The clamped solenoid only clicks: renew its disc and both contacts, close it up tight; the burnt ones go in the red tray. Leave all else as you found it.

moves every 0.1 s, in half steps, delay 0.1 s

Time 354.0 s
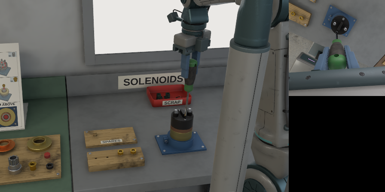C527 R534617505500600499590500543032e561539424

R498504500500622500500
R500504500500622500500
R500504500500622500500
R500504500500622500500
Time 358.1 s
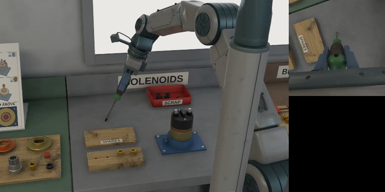C527 R481647544463593500502501600032e544566471

R508504499500500498507
R516510500501500496500
R538522500501500490500
R555534500500500484500
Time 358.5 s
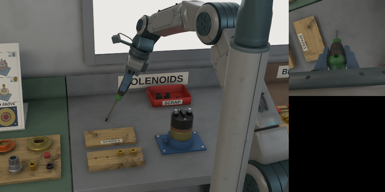C527 R486650544466594500502500600032e545565471

R564544499499500480500
R566550498499500478500
R563558499499500478500
R557564500499500478500
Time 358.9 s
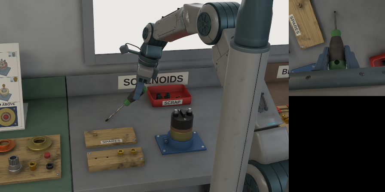C527 R498659544478598500502501600032e545566471

R548570499501500478500
R540574500501500478500
R532576499499500480500
R526572500499500482500
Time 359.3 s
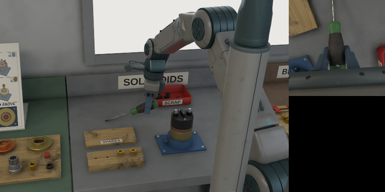C527 R506673544492600499502501600032e542571474

R516556500500500486500
R510538499500500488500
R504518499
hold
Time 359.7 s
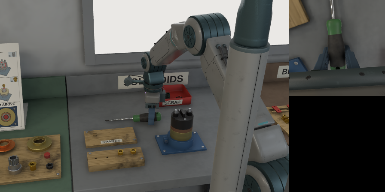C527 R509682543500600499502501600032e538575477

hold
hold
hold
R500498500500500500516
hold
